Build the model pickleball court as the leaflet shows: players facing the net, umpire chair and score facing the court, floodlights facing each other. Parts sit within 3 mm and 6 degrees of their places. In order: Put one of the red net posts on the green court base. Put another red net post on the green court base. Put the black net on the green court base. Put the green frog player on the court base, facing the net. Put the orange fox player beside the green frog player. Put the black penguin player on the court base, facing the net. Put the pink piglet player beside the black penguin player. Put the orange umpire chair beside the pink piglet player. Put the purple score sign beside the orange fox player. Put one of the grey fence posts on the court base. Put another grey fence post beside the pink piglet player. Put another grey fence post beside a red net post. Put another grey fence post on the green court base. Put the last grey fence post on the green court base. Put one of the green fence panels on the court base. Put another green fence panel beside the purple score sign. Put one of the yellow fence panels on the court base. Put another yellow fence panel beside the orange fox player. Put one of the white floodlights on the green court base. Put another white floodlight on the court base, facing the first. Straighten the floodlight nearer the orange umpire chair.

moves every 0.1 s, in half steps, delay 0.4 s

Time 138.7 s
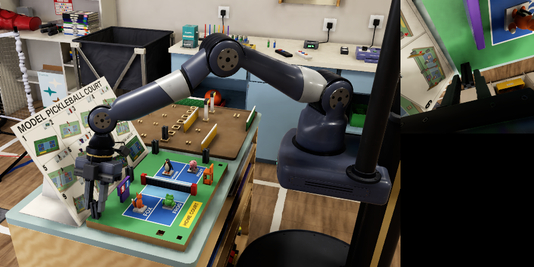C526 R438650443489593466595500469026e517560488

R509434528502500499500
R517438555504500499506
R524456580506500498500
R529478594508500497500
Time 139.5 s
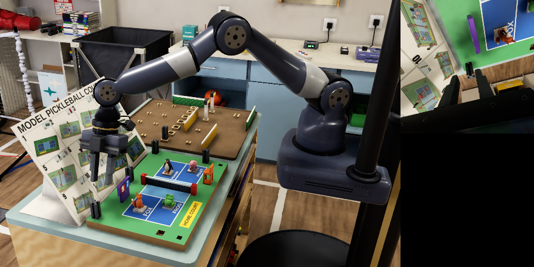C526 R441636456490595469595500469032e522547494

R531500602509498495500
R531500602510500497500
R531498602510500497500
R531498602509500498500
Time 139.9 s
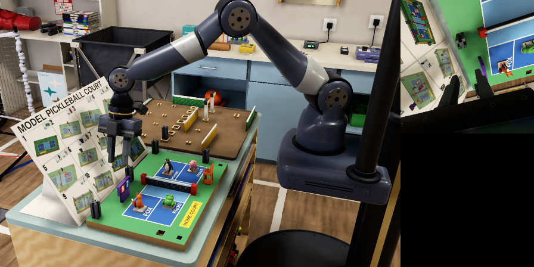C526 R448635479492597475595500469032e526538503

R531498602509500498500
R531500602509500495500
R531500602509498495500
R531500605510498497500
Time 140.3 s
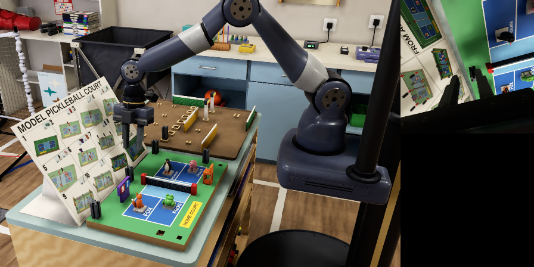C526 R454635501494598482595500470032e529533512

R530500601510500497500
R530500601509500498500
R530502601509500498500
R530506601510500497500
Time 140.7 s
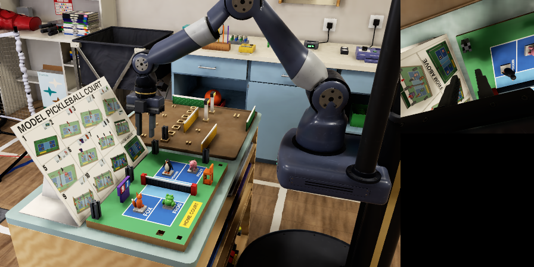C526 R461635524497599488596499470032e532530522

R527514590509500495500
R524522583508500497500
R517528558
R510530533503500500500
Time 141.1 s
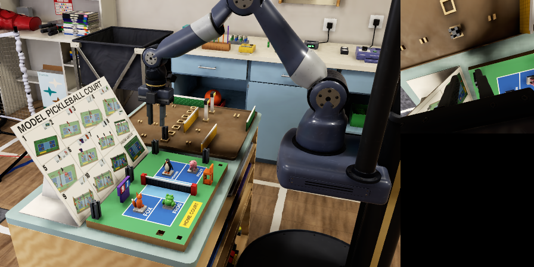C526 R467636546498600495596500470032e535529530

R505520514
hold
R503498500
hold
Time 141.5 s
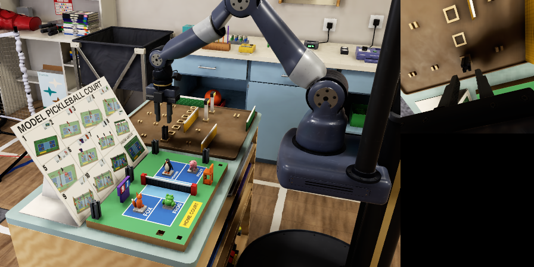C526 R471642561500600499595499470032e535531538

R502500499
R502512499500498500500
R502526499
R502532499
R502530499
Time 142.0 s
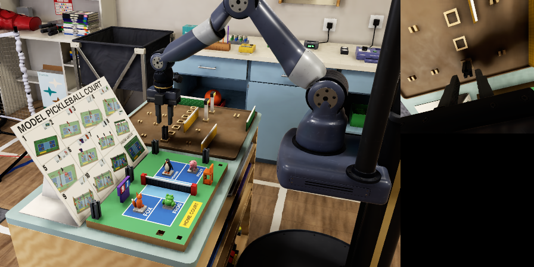C526 R471643562500600499596500470032e534533539

R503522500
R503512500
hold
hold
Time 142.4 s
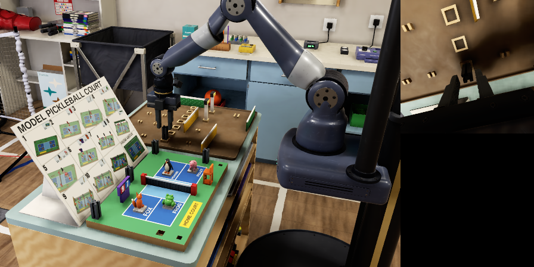C526 R471649562500600499596499471032e532535540

R500498500500500500468
hold
hold
hold
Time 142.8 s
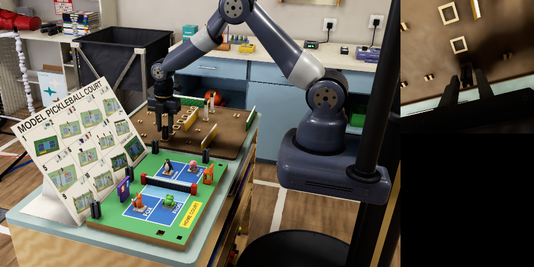C526 R471652562500600499596500471032e531537540

hold
hold
hold
hold
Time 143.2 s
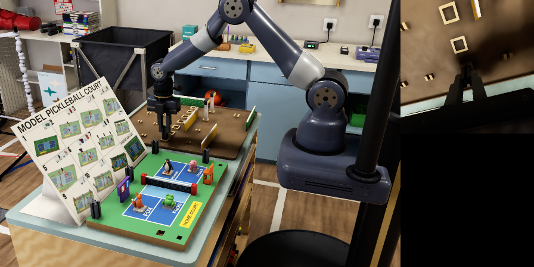C526 R471652562500600499596499471017e531537540

R503472500
R503442500
R502416493
R504408482
R504418454
R507440424
R509460404
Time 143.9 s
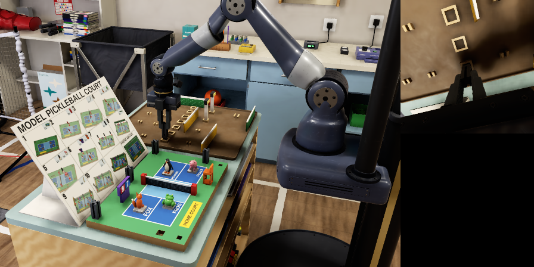C526 R471646562500600499596500471017e533534539

R510476396
R510490396
R509496394
R509500397500502500500
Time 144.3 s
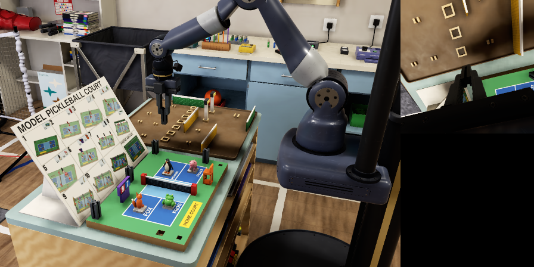C526 R472629552500600500596500471017e540524532

R509500394
R511500393
R509500397
R509500397
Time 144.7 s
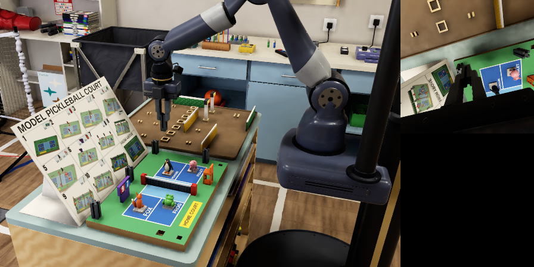C526 R474626529500600500596500471017e544520521

R509500394
R509498394
R509498394498502501500
R509498394
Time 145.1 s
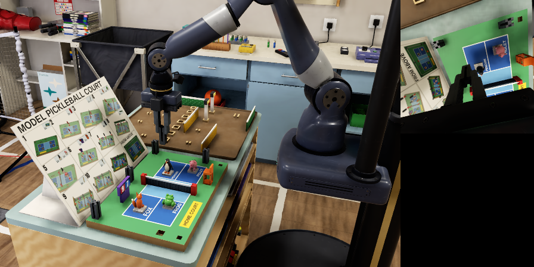C526 R475626509500600501596500470017e545519511

R509500397
R509500394
R509500394
R508502395
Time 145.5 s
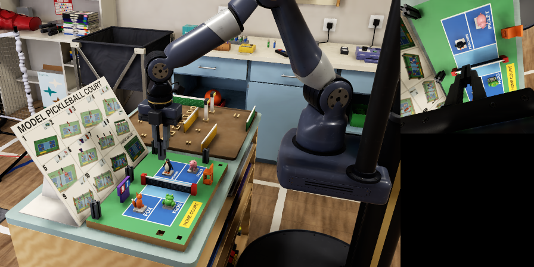C526 R477626483500600500595500470017e545520501

R508506395
R509518397
R508530405497502500500
R506548427
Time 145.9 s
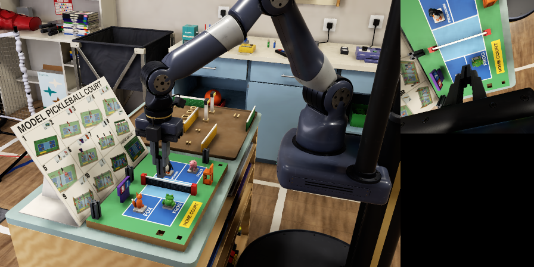C526 R479627460500600500595500470017e544523490

R505562451
R503560475
R502546493
R501526502
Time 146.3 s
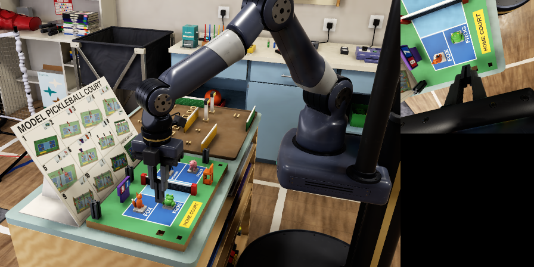C526 R480631437500600500595500469017e542531478

hold
hold
hold
hold
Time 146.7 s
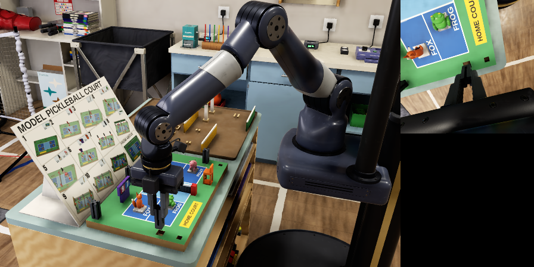C526 R481643430501600500595499469017e538538472

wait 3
R502504503
R504510502
R504512502
R503510500
R501510502
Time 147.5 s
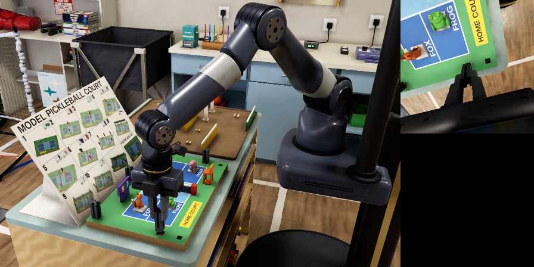C526 R481644430500600499595499469017e538539472

R501512502
R502514503500500500500
R502512503
hold
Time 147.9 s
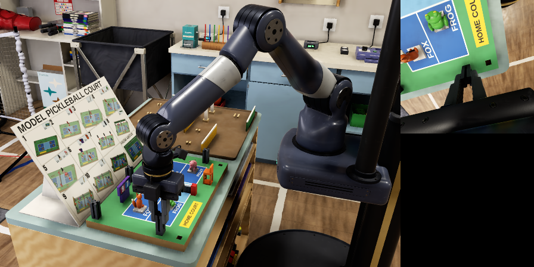C526 R481647430500600499595499469017e538540472

hold
R502502503500500500510
R502502503500500500509
hold
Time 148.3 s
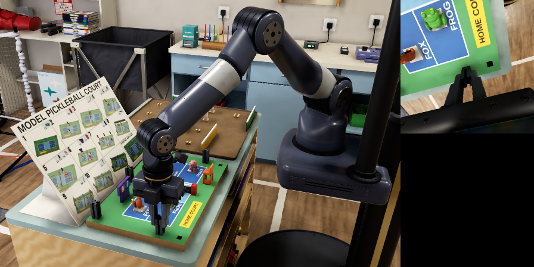C526 R481650430500600499595500469017e537541471

hold
R500492500
R501470502
R505446506500500500492
R516438533
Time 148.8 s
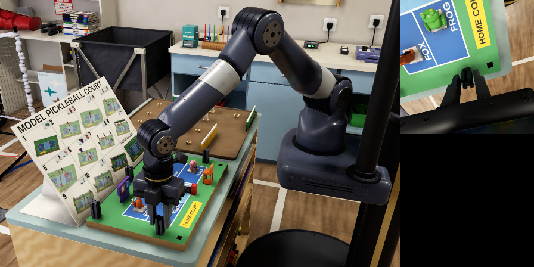C526 R481650430500600499595500469026e537541471

R529446564
R539462586
R542478597
R543492598
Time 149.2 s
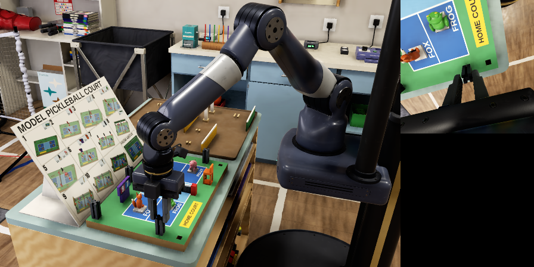C526 R481644431500600499595500469018e539538473

R546496601
R546498601502498499500
R544498600
R544500600
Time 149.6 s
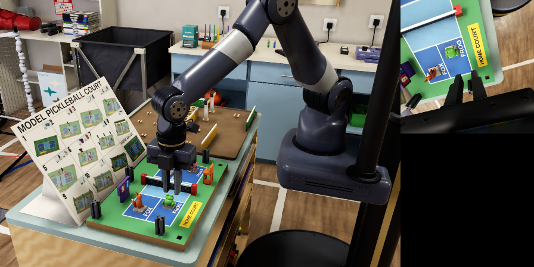C526 R489636448500600499595500469018e546525484

R544500603
R544498603
R543498598
R543500598
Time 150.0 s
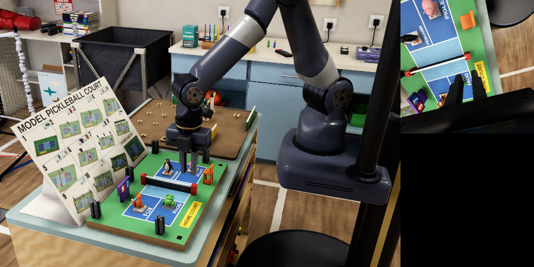C526 R498635469500600499595499469018e553516495

R544500603
R544498603
R543498598
R543500598503498500500
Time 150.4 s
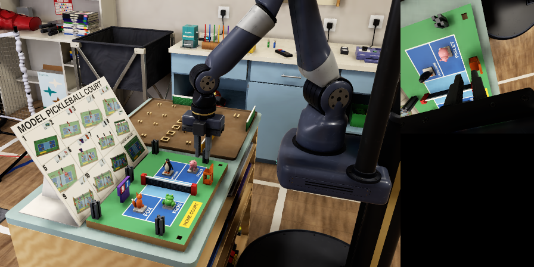C526 R507635491500600499595499469018e559511505

R543500601
R543500601
R542500599
R541498602
